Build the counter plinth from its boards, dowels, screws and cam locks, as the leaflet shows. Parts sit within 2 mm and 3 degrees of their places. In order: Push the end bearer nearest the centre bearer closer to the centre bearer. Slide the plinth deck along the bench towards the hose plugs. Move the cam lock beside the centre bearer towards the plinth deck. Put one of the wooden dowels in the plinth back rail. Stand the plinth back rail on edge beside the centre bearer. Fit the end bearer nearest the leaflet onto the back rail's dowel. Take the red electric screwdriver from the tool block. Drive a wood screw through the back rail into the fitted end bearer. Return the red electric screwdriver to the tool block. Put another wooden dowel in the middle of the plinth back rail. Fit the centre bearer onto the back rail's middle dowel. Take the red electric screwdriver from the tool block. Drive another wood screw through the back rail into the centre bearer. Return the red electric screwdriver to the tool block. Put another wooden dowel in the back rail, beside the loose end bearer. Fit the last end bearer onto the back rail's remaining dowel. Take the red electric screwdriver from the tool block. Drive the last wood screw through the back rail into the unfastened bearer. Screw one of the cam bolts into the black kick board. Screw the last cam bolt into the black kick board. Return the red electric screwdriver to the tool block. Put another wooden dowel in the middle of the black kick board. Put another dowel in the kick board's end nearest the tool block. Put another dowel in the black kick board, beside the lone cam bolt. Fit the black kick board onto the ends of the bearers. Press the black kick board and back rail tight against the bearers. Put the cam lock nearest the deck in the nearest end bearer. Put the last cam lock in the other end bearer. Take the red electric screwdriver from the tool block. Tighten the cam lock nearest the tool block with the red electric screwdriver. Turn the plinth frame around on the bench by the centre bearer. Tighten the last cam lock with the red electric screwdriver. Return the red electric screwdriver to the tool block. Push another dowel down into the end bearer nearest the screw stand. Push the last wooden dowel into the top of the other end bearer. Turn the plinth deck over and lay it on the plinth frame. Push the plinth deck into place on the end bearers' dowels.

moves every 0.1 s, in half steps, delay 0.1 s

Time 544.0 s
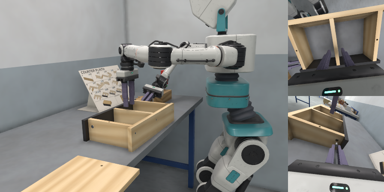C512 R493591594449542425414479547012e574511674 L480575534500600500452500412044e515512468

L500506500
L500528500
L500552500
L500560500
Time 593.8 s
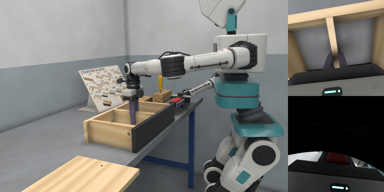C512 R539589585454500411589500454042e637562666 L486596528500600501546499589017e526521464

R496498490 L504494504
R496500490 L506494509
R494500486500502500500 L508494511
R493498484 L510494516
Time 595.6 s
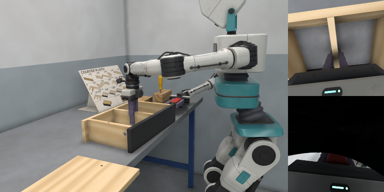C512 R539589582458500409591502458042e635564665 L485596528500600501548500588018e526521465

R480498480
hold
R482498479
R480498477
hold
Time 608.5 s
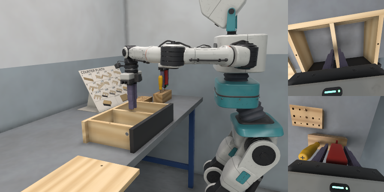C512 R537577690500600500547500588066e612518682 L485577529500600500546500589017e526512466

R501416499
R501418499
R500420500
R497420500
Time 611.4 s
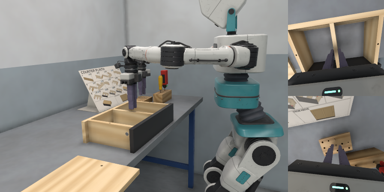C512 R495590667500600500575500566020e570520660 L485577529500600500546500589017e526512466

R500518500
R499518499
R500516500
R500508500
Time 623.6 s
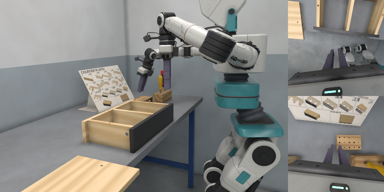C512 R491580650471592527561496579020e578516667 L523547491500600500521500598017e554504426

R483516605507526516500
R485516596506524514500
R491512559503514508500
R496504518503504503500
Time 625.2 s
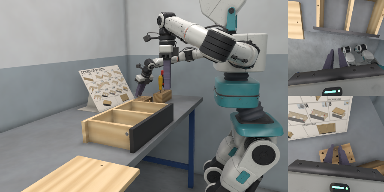C512 R487593672467587538575500567020e580521668 L523547491500600500521500598017e554503426

R500510500
hold
R500500500
R500500500499500501480
hold
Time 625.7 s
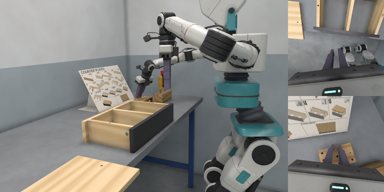C512 R487595672467587538575500567020e580522668 L523547491500600500521500598017e554503426

hold
hold
hold
hold
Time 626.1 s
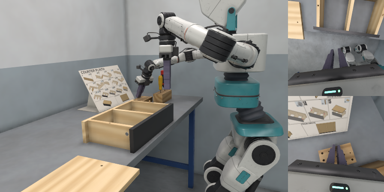C512 R487595672467587537575500566006e580522668 L523547491500600500521500598017e554503426

hold
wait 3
R500486500
R500470500
R500456500
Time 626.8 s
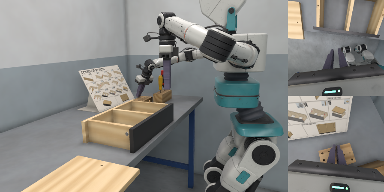C512 R487592672466587537575500567006e580522669 L523547491500600500521500598017e554503426

R499448496
R489448469501492499500
R478456441501484499500
R468470419500478500500
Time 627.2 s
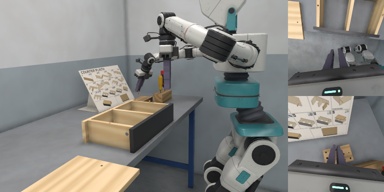C512 R485582667465587536572500570006e580518669 L523547491500600500521500598017e554503426

R464482407500474500500
R464488401500474500500
R462488399500474500500
R462488399499472501500
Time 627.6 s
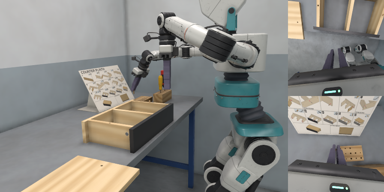C512 R477577644459587528555499583006e570516661 L523547491500600500521500598017e554503426

R462488399499472501500
R462486399500474500500
R464486401500474500500
R464488401499472501500
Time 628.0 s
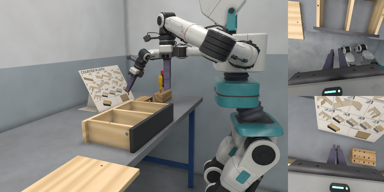C512 R469575624454587520540500592006e564515654 L523547491500600500521500598017e554503426

R464488401499472501500
R464486401500474500500
R465486399500474500500
R465488399500472500500
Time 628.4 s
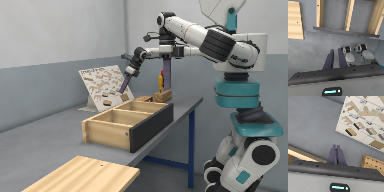C512 R462572602452587510520500598006e556514642 L523547491500600500521500598017e554503426

R465488399499472501500
R464486401500474503500
R466488407500476503500
R479492442500484500500
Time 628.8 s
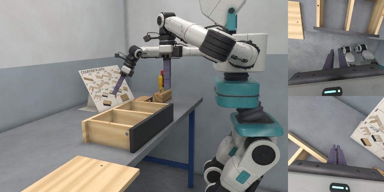C512 R453569578450587499497500600006e549513621 L523547491500600500521500598017e554503426

hold
hold
R501500501
B500500501
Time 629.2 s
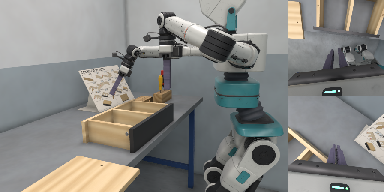C512 R453569575450587497495500600006e548513619 L523547491500600500521500598017e554503426

B500500508
B500500520
R500500497 B500500535
L500500497 B500500548
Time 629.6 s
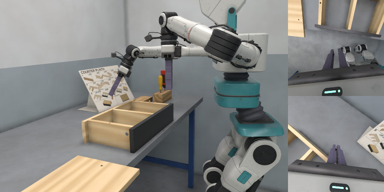C512 R451569568451587495490500600006e546513617 L526547487500600500517500599017e557503424

R500500497 B500500558
R500500497 L501500499 B500500566
L501500499 B500500570
B500500571
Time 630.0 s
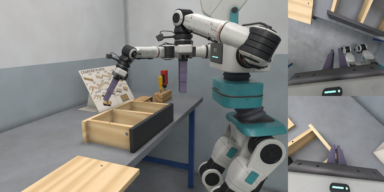C512 R450569530453587485470500595006e532513597 L540547466500600500496500600017e586503412

B500500569
B500500564
B500500556
B500500545
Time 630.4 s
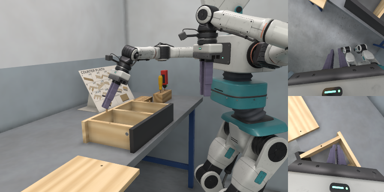C512 R455569500456587477453500588006e525513581 L555547453500600500478500598017e607504407

R499500501 B500500532
R499500504 L499500501 B500500518
hold
R499500504 L497500503
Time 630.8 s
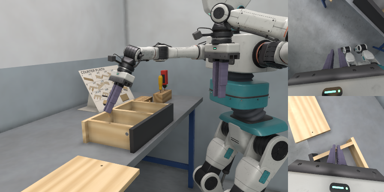C512 R460569486458587473446500584006e521513571 L563547447500600500470500595017e622504406

R499500501
hold
hold
hold
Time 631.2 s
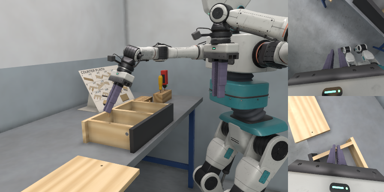C512 R459569486458587473446500584006e521513572 L563547447500600500470500595017e621503406

hold
R503514494
R506526489
R504526490
R501516496
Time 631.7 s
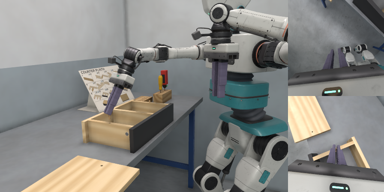C512 R460571485458587473446500584006e522515571 L563547447500600500470500595017e621503406

R500508500
hold
hold
R500500500501500499500
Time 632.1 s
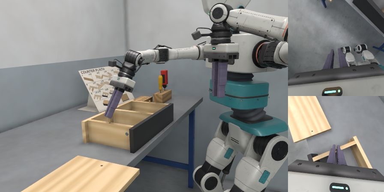C512 R460574485458587473446500584006e522516570 L563547447500600500470500595017e621503406

hold
R500498500
hold
R499504501
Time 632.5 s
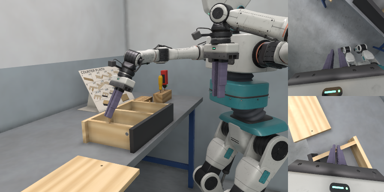C512 R460574485459587474446500584006e522516569 L563547447500600500470500595017e621503406

R499510501499500501500
R501512501
R501510501
hold
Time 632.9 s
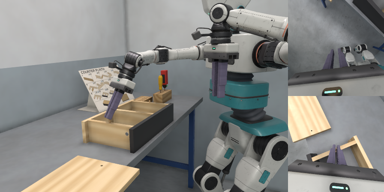C512 R460575485458587473446500584006e522516570 L563547447500600500470500595017e621503406

R500504500
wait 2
R500508500
R500512500
R500512500
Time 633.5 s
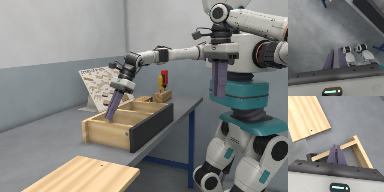C512 R460576485458587473446500584006e522517571 L563547447500600500470500595017e621503406

R500514500
R500512500
R500506500500500500514
hold
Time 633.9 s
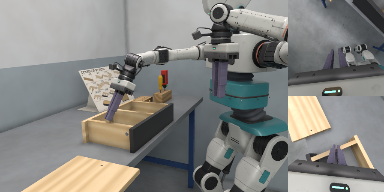C512 R460577485458587473446500584006e522517571 L563547447500600500470500595017e621503406

hold
hold
hold
hold
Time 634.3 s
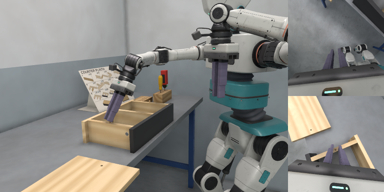C512 R460578485458587473446500584020e522518571 L563547447500600500470500595017e621503406

R500496500
R500488500
R500478500
R500472500
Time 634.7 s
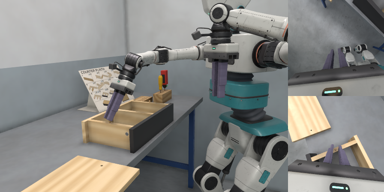C512 R460575485458587473446500584020e521516571 L563547447500600500470500595017e621503406

R501474501
R501484501
hold
hold
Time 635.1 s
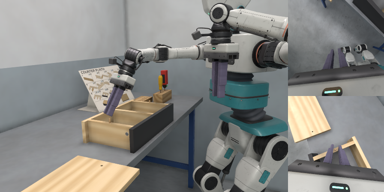C512 R460571485458587473446500584020e521514571 L563547447500600500470500595017e621503406

R501502499500500500480
hold
hold
hold
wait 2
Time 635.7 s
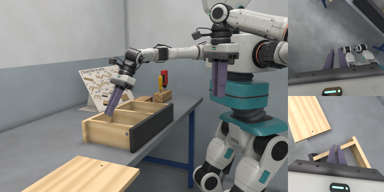C512 R461571485458587473446500584000e521515571 L563547447500600500470500595017e621503406

hold
R500506500
R500512500
R499516501
R499514501
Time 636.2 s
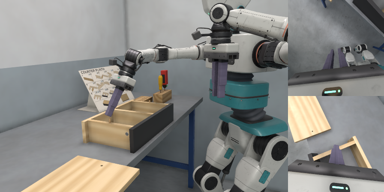C512 R461573485458587473446500584000e521515571 L563547447500600500470500595017e621503406

R500512500
R500514500
R500520500
R500524500
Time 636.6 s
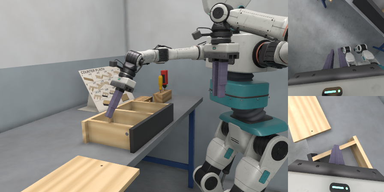C512 R460574485457586473446500584000e521516571 L563547448500600500470500595017e621503406

R500524500
R500526500
R500528500
R500530500
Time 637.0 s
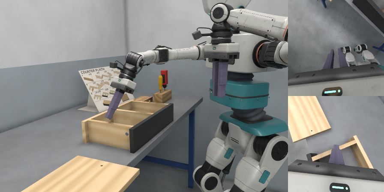C512 R461575485457586472446500584000e521517571 L563547448500600500470500595017e621503406

R500530500
hold
hold
R500528500
R500532500
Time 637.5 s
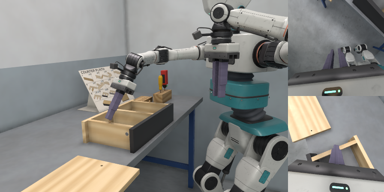C512 R461576485457586472446500584000e521517572 L563547448500600500470500595017e621503406

R499534501
R499534501
hold
hold
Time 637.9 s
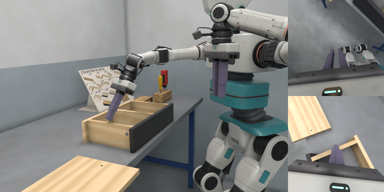C512 R461577485457586472446500584000e521518572 L563546448500600500470500595017e621503406

R499522501 L483502497513490496528
R499510501 L472502494524482493500
R497494500 L468502493528480492500
R499474501 L469500494528478492500
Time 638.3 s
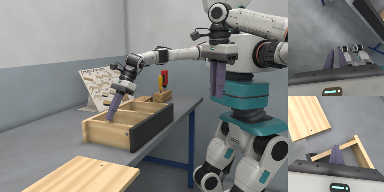C512 R461577485457586472446500584000e521517572 L560547447502600509463492593025e621504406

R499446507 L469498497528478492500
R501432521 L469498497528478492500
R498446549 L469498497527478493500
R495466578 L470498496525478492500
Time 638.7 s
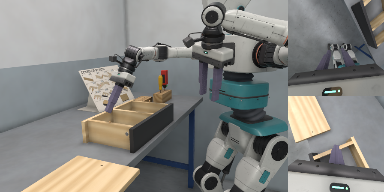C512 R460565488458586473446500584000e520511577 L552546446505594534446474580045e618507407

R494480593 L470496496526478489500
R495484598 L472498497526478489500
R497488599 L477502494526478489500
R495488600 L480504491524478487500
